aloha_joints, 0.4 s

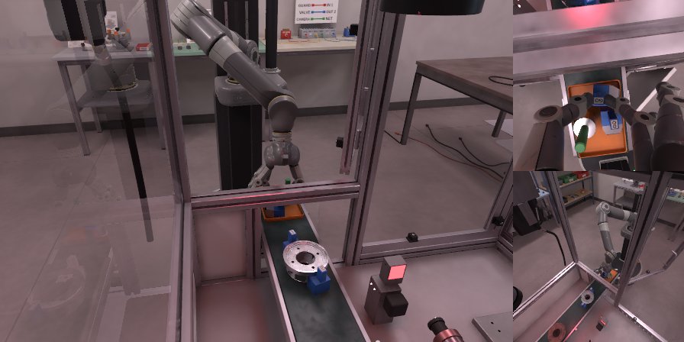R joints 41 61 58 111 106 -56 4, 635 19 82, 26 -6 -96, -22 -98 0, 14, tips 0 -19 174, 30 105 172, 0 18 177, -30 106 171. Torso joints 720. Base. Camera 1516 -245 695, -85 18 -50, 21 98 -1
[0.715, 1.059, 1.007, 1.940, 1.858, -0.972, 0.076, 0.09, 0.000, -0.019, 0.174, 0.030, 0.105, 0.172, 0.000, 0.018, 0.177, -0.030, 0.106, 0.171, 0.720, 0.000, 0.000, 0.000]

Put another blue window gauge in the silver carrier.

[0.777, 0.959, 1.115, 1.953, 2.028, -1.037, -0.005, 0.00, 0.000, 0.007, 0.162, 0.030, 0.099, 0.175, 0.000, -0.023, 0.153, -0.030, 0.096, 0.175, 0.720, 0.000, 0.000, 0.000]
